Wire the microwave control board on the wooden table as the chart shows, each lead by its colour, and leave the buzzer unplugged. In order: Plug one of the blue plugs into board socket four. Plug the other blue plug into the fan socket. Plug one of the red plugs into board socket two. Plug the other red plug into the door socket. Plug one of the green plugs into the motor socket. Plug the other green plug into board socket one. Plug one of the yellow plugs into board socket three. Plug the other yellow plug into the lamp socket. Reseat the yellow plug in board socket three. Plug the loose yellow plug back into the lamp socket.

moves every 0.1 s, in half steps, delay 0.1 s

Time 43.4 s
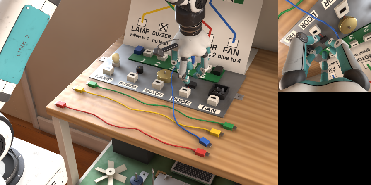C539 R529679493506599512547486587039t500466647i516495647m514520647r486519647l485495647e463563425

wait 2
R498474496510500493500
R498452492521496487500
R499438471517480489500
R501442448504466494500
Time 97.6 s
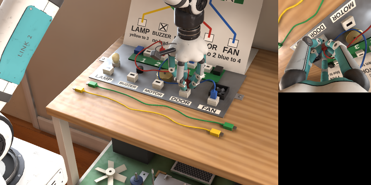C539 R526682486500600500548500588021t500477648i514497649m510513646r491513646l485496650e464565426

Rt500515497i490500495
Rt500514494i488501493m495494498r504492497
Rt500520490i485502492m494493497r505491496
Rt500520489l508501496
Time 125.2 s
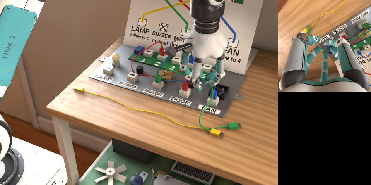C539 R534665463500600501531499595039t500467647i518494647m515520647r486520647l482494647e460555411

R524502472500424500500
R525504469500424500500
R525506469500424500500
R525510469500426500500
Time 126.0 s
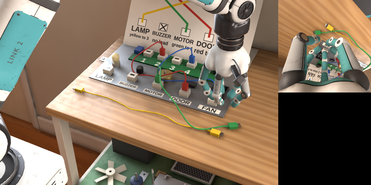C539 R545669451500600500430500572038t500467647i518494647m515520647r486520647l482494647e467558409

R501522493499468498500
R499506498
hold
hold
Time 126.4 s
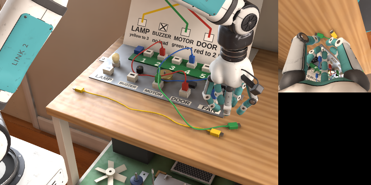C539 R547675450500600500414500551038t500467647i518494647m515520647r486520647l482494647e469560409

hold
hold
R497498499
R496498500
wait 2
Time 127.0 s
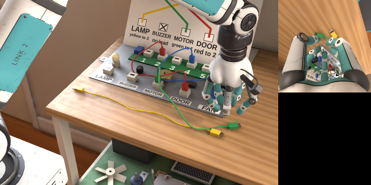C539 R547675450500600500414500551038t500467647i518494647m515520647r486520647l482494647e469560409

hold
Ri497501500m499498500r501498500l502501500
hold
hold
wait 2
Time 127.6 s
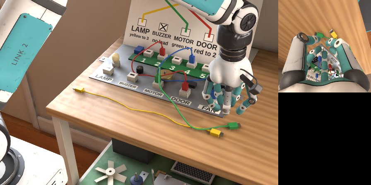C539 R547675450500600500414500551036t500467647i515495647m514518647r487518647l484495647e469560409

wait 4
R501504497500476500500
R504510496500452500500
R506514495500444500500
R506514495502444499500
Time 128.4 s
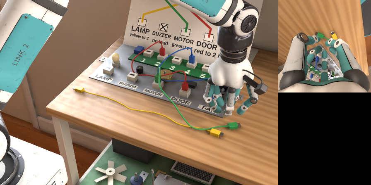C539 R547676450500600500406500535036t500467647i515495647m514518647r487518647l484495647e470560410

R505512493502444499500
R505512493500448500500
R503508496500468500500
hold
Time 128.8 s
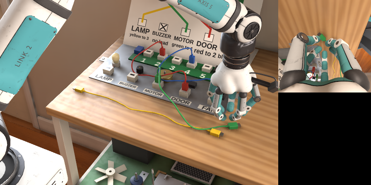C539 R549679449500600500400500494036t500467647i515495647m514518647r487518647l484495647e472562410

hold
R499496498500500500500
hold
R497500499
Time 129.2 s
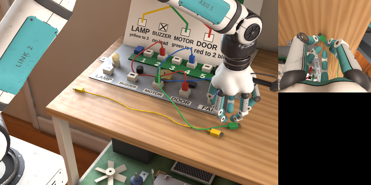C539 R549680449500600500401500489036t500467647i515495647m514518647r487518647l484495647e472562410

R497506499
R497512499500498500500
R497522499
R497530499
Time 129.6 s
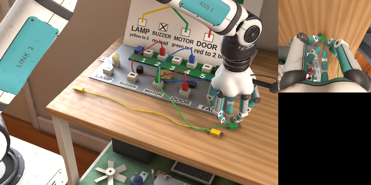C539 R549681449500600500401500488036t500467647i515495647m514518647r487518647l484495647e473563410

R497526499
R497518499
R499512498
R500510500
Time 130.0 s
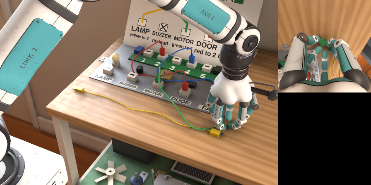C539 R549687449499600500401499488036t500467647i515495647m514518647r487518647l484495647e475565411

R500508500
R499508498m499501500
Rt500501500m500502501
Ri500500499m501504501
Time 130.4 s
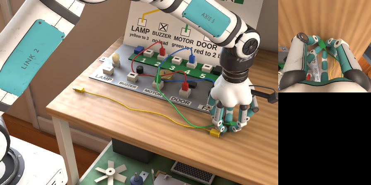C539 R549689449500600500401500488035t500467647i515495647m513517646r487518647l484495647e476566412

Rt500502499m502505502
Rt500502499
Rt500503499i498501500m501500500r501499500
Ri496501500m499496501r502497500l504501500
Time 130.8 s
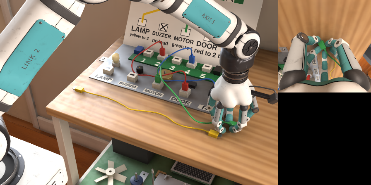C539 R549689449500600500401500488036t500469646i515495646m513520647r487518647l484495647e476566412

Rt500501500m499496500
R497500499t500500501i496501500
Rt500498501i496500500l504501500
Rt500497502
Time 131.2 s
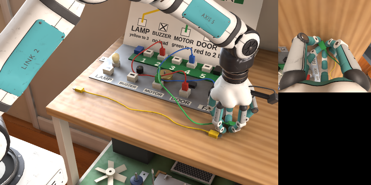C539 R549689449500600500401500488031t500470646i514496647m513517648r489515647l485495648e476566412

Rt500496501i495499500l504501500
Rt500496501i495498499m500499500l505501499
Rt500498500i494498499l506501499
hold
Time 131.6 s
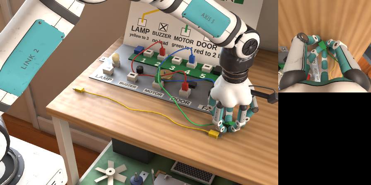C539 R549689449500600500401500488033t500466647i514496649m513516647r489515647l486496649e476566412

hold
hold
R496480497500498500500t500502499
R495452498499496503500
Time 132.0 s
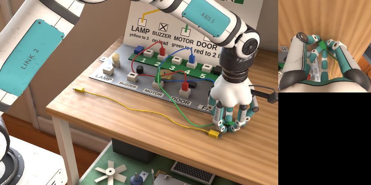C539 R549689449500600500401500488033t500465647i514496649m513516647r489515647l487496650e476566412

R484428504499492503500i494500498
R468422507499488503500i495501498
R447432511500484504500l506500498
R431448515500484504500l505500499
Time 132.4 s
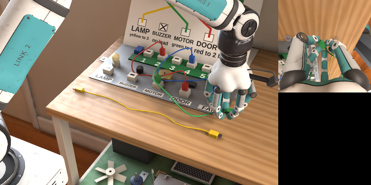C539 R545676450498600500402498482032t500467646i514494650m513516647r489515647l486496650e469560409

R419470517498482505500
R412486520498482505500
R411496523498482505500
R412500525498480505500
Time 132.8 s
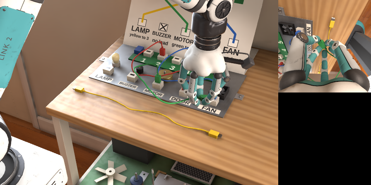C539 R528668454495600498405495469032t500467646i515494650m513516647r489515647l486496651e458552408

R412502526498478505500
R414504530499478507500
R417506535497480508500
R419508539496480506500
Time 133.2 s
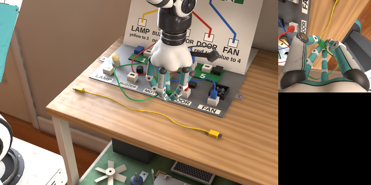C539 R506669461492600495412490453032t500467646i515494650m513516647r489515647l486496651e448548409

R421510542498478505500
R423510543498478505500
R425510547498480505500
R425508551498480505500
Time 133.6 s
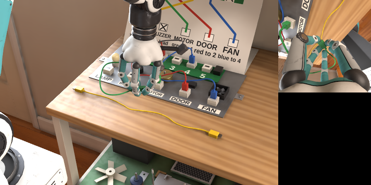C539 R491671469490599492421487441032t500467646i515494650m513516647r489515647l486496651e444548412

R426504553498482505500
R429498554497482504500
R435490558497482504500
R440490559497484504500
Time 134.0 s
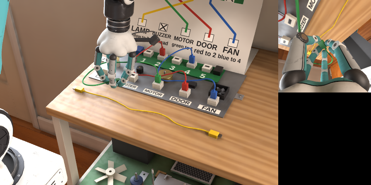C539 R472672482488598487432482429032t500467646i515494650m513516647r489515647l486496651e439550420

R456516547497486504500
R471546531497488504500
R486552516500492504500
R497542504501494502500
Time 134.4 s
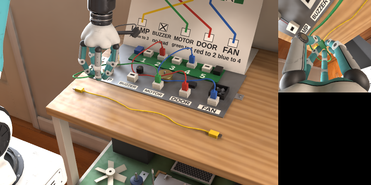C539 R464677491488598483439479423032t500467646i515494650m513516647r489515647l486496651e439554427

R501522497
hold
R501500497
hold
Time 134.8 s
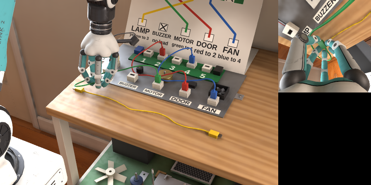C539 R463683492488598483442479422032t500467646i515494650m513516647r489515647l486496651e440556431

hold
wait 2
R503498496
hold
hold
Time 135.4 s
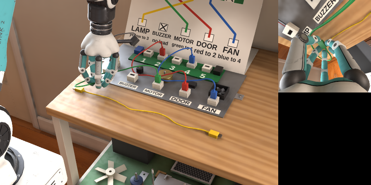C539 R463683492488598483442479422032t500467646i515494650m513516647r489515647l486496651e440556431

hold
R486498507
R471500517
R464500523
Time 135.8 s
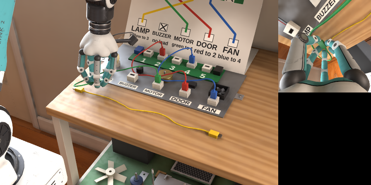C539 R461683493488598483442479422032t500467646i515494650m513516647r489515647l486496651e439556431

R464500523
R463500521
R467502519
R481508512
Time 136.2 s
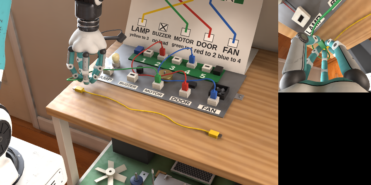C539 R452683499488598483442479422032t500467646i515494650m513516647r489515647l486496651e436558434

R496516502
R504518500501500502500
R506514504
R509506509
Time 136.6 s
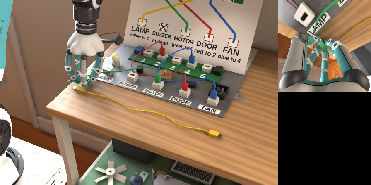C539 R452687500487598483442479422032t500467646i515494650m513516647r489515647l486496651e436559436

R510502511
R509498509502500499500t500498501i495500498
R507494505504500498500t500495503
R504492504506500495500t500492504i495498499l505499499
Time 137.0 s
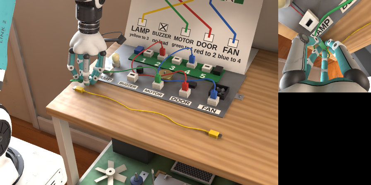C539 R453687502487598484442479422030t500470645i515496650m513516647r489515647l486497651e437561438

R504492503508500494500t500493503
R503492501510500493500t500497501l505499499
R505494502510500493500t500502499i495500498
R504494503510500493500
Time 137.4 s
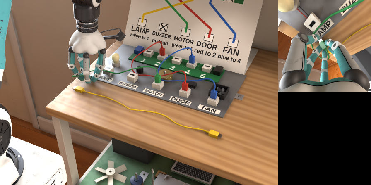C539 R454686504492599490441487421034t500464649i515494651m513516647r489515647l486497652e436559436

R504494503512500492500
R505494502510500493500
R506494504508500494500
R504496504506500495500
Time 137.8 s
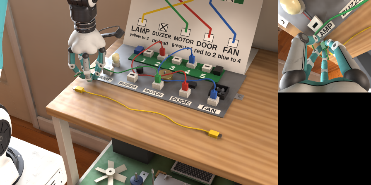C539 R455685505497600497440496420032t500466647i514494651m513516647r489515647l486497652e434556433

R504496504505500497500
R506496504504500498500
R506498504
hold
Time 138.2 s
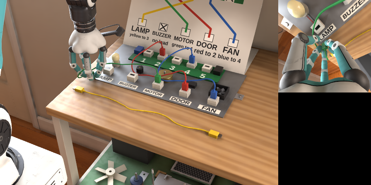C539 R456685506500600500440500420032t500466647i514494651m513516647r489514647l486497652e434556432

R502498499
hold
hold
hold
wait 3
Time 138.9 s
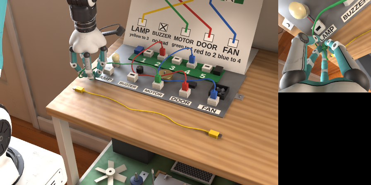C539 R456685507500600500440500420032t500466647i514494651m513516647r489514647l486497652e434556432

hold
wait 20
Rt500513500m497497499r501499500
Rl505500498
Rt500513499
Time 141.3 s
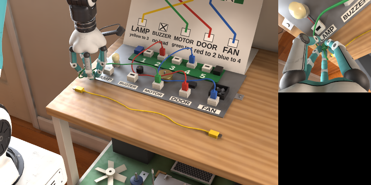C539 R456685507500600500440500420027t500472648i514494651m512515647r489514647l486497652e434556432

Ri495499499
Rl505500499
hold
Rt500501500
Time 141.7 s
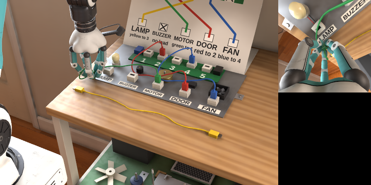C539 R456685507500600500440500420019t500481647i514494651m510513646r490513647l486497652e434556432

hold
hold
Rt500513498i502502499m494493498r506493498l494496501
Rt500513497
Rt500514496m494493497r506493497
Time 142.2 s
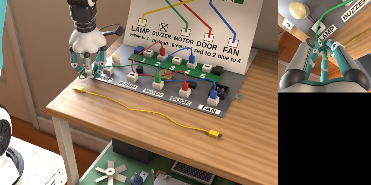C539 R456685507500600500440500420011t500487646i515494651m508511646r491512647l484496653e434556432

Rt500517493m494491496r507491496
Rt500518492m493490495r507490495
Rt500519490m493490494
hold
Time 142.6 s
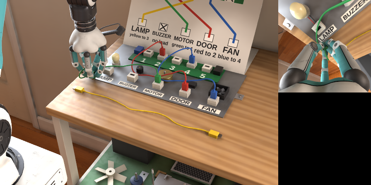C539 R457684507500600500440500420010t500491648i516496650m507512648r492513649l480493653e434556432

hold
hold
R500492496
R499484494
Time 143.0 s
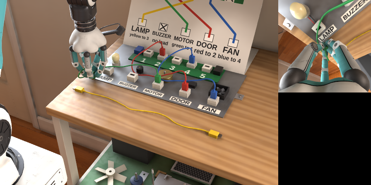C539 R457684507500600500440500420010t500492647i516496650m507513648r492514649l480493654e434556432

R499472494
R498468496
R499478498
hold
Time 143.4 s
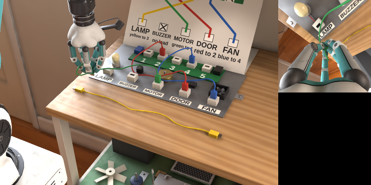C539 R456679506500600500440500420010t500492647i516496650m507513648r492514649l480493654e433553429

hold
hold
R501472497
R504446498
R514430506
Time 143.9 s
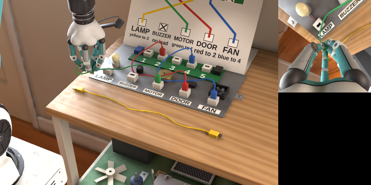C539 R456677506500600500440500420010t500492647i516496650m507513648r492514649l480493654e433553428

R530428514
R549448531504500498500
R564476542511500495500
R571498547518500491500
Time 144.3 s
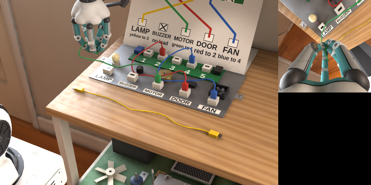C539 R462663510500600501440501420010t500492647i516496650m507513648r492514649l480493654e433551425

R572510549523500488500
R570526550518500491500
R568538551509500495500
R569530552
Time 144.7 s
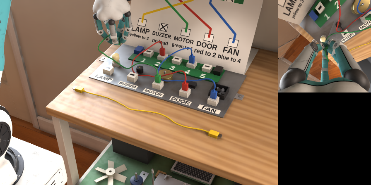C539 R478665522507599514441515421010t500492647i516496650m507513648r492514649l480493654e439556430

R569512548
R570506536500500500500
R565508526496500502500
R544518516484500508500
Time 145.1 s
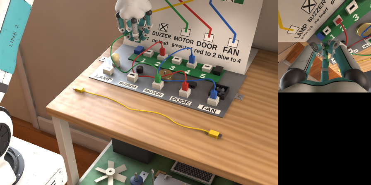C539 R493670533507599515441516421010t500492647i516496650m507513648r492514649l480493654e447566440

R522526509471500514500
R511526504473500514500
R504514500487500509500
hold
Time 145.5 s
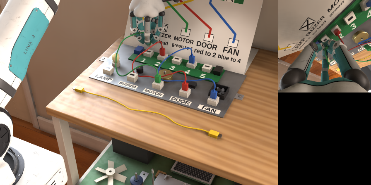C539 R500675536498600498440497420010t500492647i516496650m507513648r492514649l480493654e455583450

hold
hold
hold
R500506500
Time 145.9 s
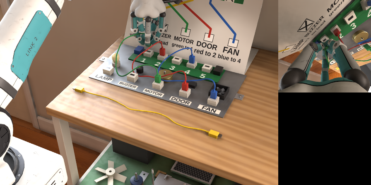C539 R499676535497600496440495420010t500492647i516496650m507513648r492514649l480493654e455584451

R500510500
R500510500
R501506497
R500506496
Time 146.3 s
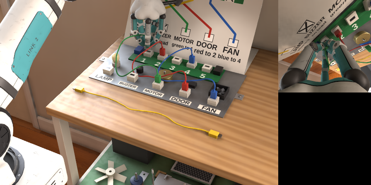C539 R499678536497600496440495420010t500492647i516496650m507513648r492514649l480493654e456585452

R500508496
R501510497
R501510497
R501508497
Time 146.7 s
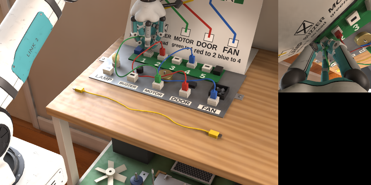C539 R499679536497600496440495420010t500492647i516496650m507513648r492514649l480493654e456586452

hold
hold
R501510497
R501514497
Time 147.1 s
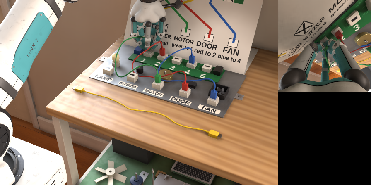C539 R499680536497600497440495420010t500492647i516496650m506513648r492514649l480493654e456586452

R503516496
R503520496
hold
R500516496
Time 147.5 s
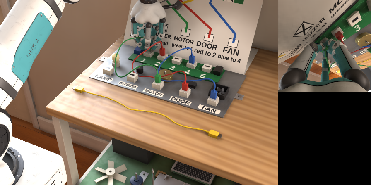C539 R500681536497600497440496420010t500493647i516496650m506514648r492515649l480493654e456587452

Rr506486493l499499500
Rl498499500
R500508496t500515491l497498500
R501500497
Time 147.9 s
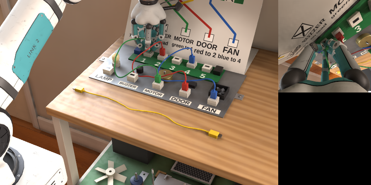C539 R500682536497600497440496420010t500493647i516496650m506514648r492515649l480493653e456587452

R501494497
R501492497
hold
hold
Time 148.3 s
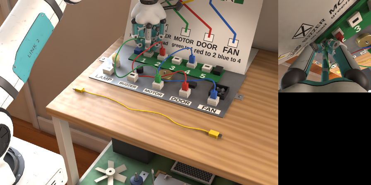C539 R500681536497600496440495420010t500493647i516496650m506514648r492515650l477491653e456587452

Rt500491500i506497500m504506500r496506500l496500499
hold
Rt500491500l497500499
Rt500491499i501500498m505506500r496504500l502501498
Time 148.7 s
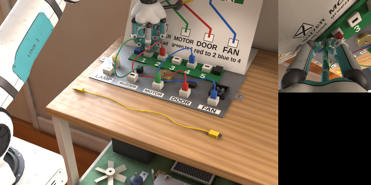C539 R500681536497600497440495420020t500486647i520493650m508518648r490519649l475491652e456586452

Rt500491499i498501498m504502500r498501499l504502498
Rt500489499i497501497m504500499r498499498l505502497
Rt500487501i497501498l504501497
R499498498l504501497
